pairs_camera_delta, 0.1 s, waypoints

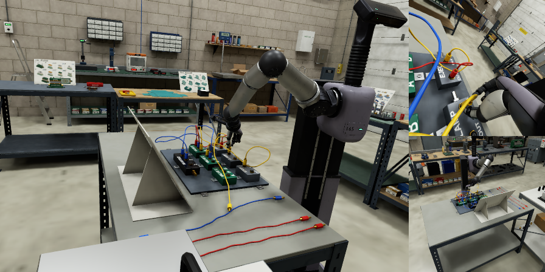R 122 42 1319, -22 90 38, 60 -18 78, 13, tips 13 21 105, 13 57 105, 5 37 62, -8 34 55. Base. Camera 503, 8 -95 -29

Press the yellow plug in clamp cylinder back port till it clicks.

position x=+0 y=+0 z=+0 rotation rx=-0.3 ry=+0.0 rz=+0.2 grip=-12 thumb thumb_x=+0 thumb_y=+9 thumb_z=+0 index index_x=+0 index_y=-8 index_z=+0 middle middle_x=+0 middle_y=+0 middle_z=+0 ring ring_x=+0 ring_y=+0 ring_z=-1 | base forward=+0 left=+0 turn_left=+0.0
